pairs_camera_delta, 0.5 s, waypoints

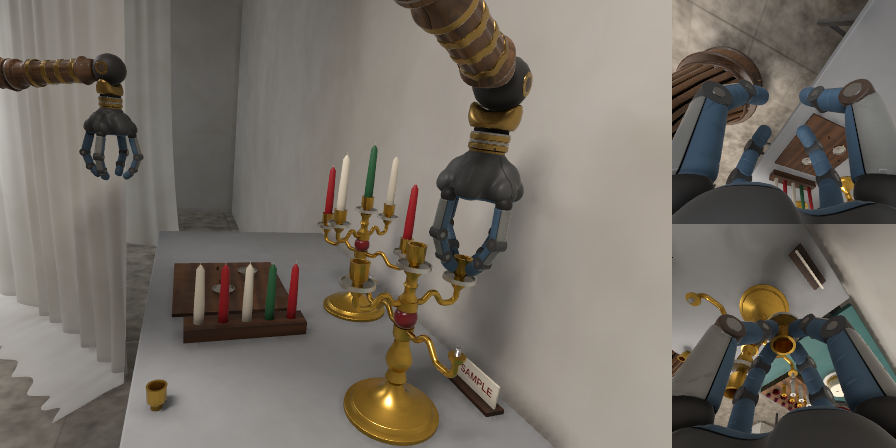R 212 61 682, -13 96 24, 39 27 -88, 24, tips 0 -23 179, 22 -1 178, 0 21 179, -22 -1 179. L -649 -151 1192, -11 97 24, -5 -24 97, 59, tips 0 40 179, 39 0 179, 0 -39 179, -39 0 179. Camera 468, 11 -97 -24

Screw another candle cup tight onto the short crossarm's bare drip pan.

R: position x=+0 y=+0 z=-3 rotation rx=+2.1 ry=-18.1 rz=-4.6 grip=+6 thumb thumb_x=+0 thumb_y=-4 thumb_z=+0 index index_x=+4 index_y=+0 index_z=+0 middle middle_x=+0 middle_y=+3 middle_z=-1 ring ring_x=-3 ring_y=+0 ring_z=+0 | L: position x=+0 y=+0 z=+0 rotation rx=+0.0 ry=+0.0 rz=-0.1 grip=-1 thumb thumb_x=+0 thumb_y=+1 thumb_z=+0 index index_x=+0 index_y=+0 index_z=+0 middle middle_x=+0 middle_y=+0 middle_z=+0 ring ring_x=+0 ring_y=+0 ring_z=+0
